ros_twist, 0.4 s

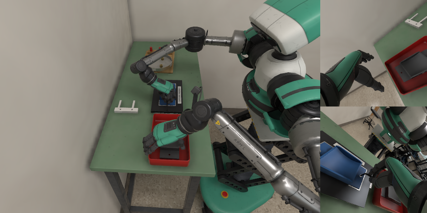R 470 -43 74, -11 8 -99, -99 2 11, 0, tips 15 38 124, 25 52 126, 6 54 125, -10 43 56, -22 42 51. L 464 279 169, 0 1 -100, -100 1 0, 96, tips 15 10 124, 21 -102 125, 4 -104 125, -12 -104 121, -28 -102 104. Base. Camera 448 622 695, 6 -70 -71, -100 -7 -2

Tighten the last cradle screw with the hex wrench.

right_twist: {linear: {x: -0.003, y: 0.000, z: -0.004}, angular: {x: 0.00, y: 0.00, z: 0.06}}
right_gripper: {position: 0.000}
right_thumb: {thumb_x: 0.000, thumb_y: 0.000, thumb_z: 0.000}
right_index: {index_x: 0.000, index_y: 0.000, index_z: 0.000}
right_middle: {middle_x: 0.000, middle_y: 0.000, middle_z: 0.000}
right_ring: {ring_x: 0.000, ring_y: 0.000, ring_z: 0.000}
right_little: {little_x: 0.000, little_y: 0.000, little_z: 0.000}
left_twist: {linear: {x: 0.000, y: 0.000, z: 0.000}, angular: {x: 0.00, y: 0.00, z: 0.00}}
left_gripper: {position: 0.096}
left_thumb: {thumb_x: 0.000, thumb_y: 0.000, thumb_z: 0.000}
left_index: {index_x: 0.000, index_y: 0.000, index_z: 0.000}
left_middle: {middle_x: 0.000, middle_y: 0.000, middle_z: 0.000}
left_ring: {ring_x: 0.000, ring_y: 0.000, ring_z: 0.000}
left_little: {little_x: 0.000, little_y: 0.000, little_z: 0.000}
cmd_vel: {linear: {x: 0.000, y: 0.000}, angular: {z: 0.000}}
